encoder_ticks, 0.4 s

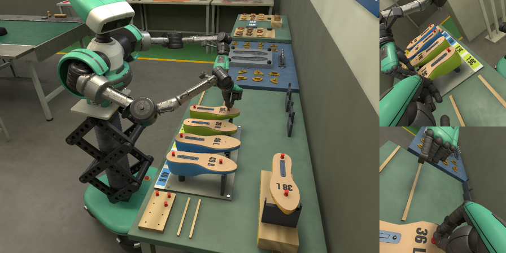R joints 73 15 -49 67 74 -75 -32, 607 6 154, 2 3 -100, 35 94 4, 0, tips 14 41 124, 23 47 124, 6 49 125, -10 42 58, -22 41 53. L joints 80 50 -62 83 109 -84 -60, 525 197 171, 0 0 -100, 1 100 0, 13, tips 17 -27 107, 17 -66 108, 6 -43 74, -10 -40 66, -22 -39 59. Torso joints 236. Base. Camera 700 -1124 802, -20 80 -56, 97 22 -3
2884,2220,1491,2813,2887,1191,1684,0,14,41,124,23,47,124,6,49,125,-10,42,58,-22,41,53,2954,2618,1342,2991,3287,1089,1362,13,17,-27,107,17,-66,108,6,-43,74,-10,-40,66,-22,-39,59,236,0,0,2048

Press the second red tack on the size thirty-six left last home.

2884,2219,1494,2815,2884,1186,1687,0,16,51,121,23,45,124,6,46,123,-10,43,56,-22,42,52,2955,2621,1344,2995,3288,1089,1364,13,17,-27,107,17,-66,108,6,-43,74,-10,-40,66,-21,-39,59,235,0,0,2048
